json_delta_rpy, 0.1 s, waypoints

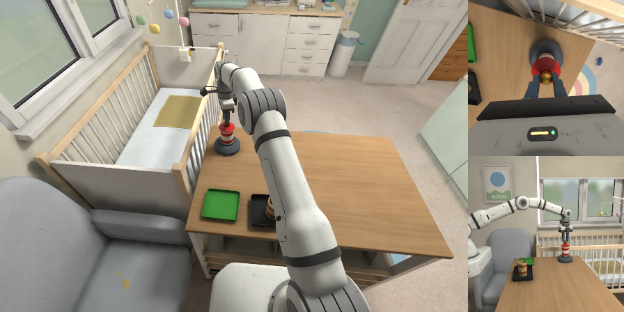R 749 249 175, -1 1 -100, 95 31 -1, 26. Base. Head 4 49. Camera 1 156 787, 66 5 -75, 8 -100 0

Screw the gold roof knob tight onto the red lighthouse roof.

{"arm": {"position": {"x": 1.3, "y": -1.4, "z": 0.4}, "rotation": {"roll": -0.5, "pitch": -0.3, "yaw": -42.8}, "grip": 0.00}, "base": {"forward": -0.3, "left": 0.0, "turn_left": 0.0}, "head": {"pan": 0.0, "tilt": -0.3}}
